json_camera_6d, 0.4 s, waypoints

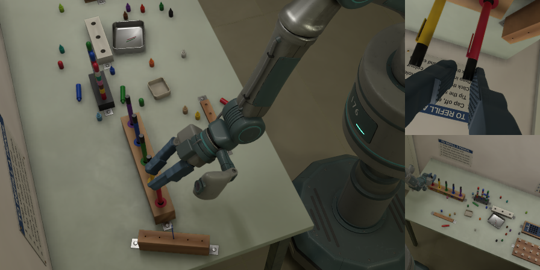R -106 106 1194, -77 55 32, 34 78 -52, 22. Base. Camera 1217, -1 -55 -83
{"arm": {"position": [-0.106, 0.106, 1.194], "rotation": [0.535, 0.291, 0.793, 0.342, 0.784, -0.518], "gripper": 0.022}, "base": [0.000, 0.000, 0.000]}

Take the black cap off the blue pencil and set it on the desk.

{"arm": {"position": [-0.085, 0.100, 1.192], "rotation": [0.534, 0.291, 0.794, 0.343, 0.784, -0.518], "gripper": 0.022}, "base": [0.000, 0.000, 0.000]}
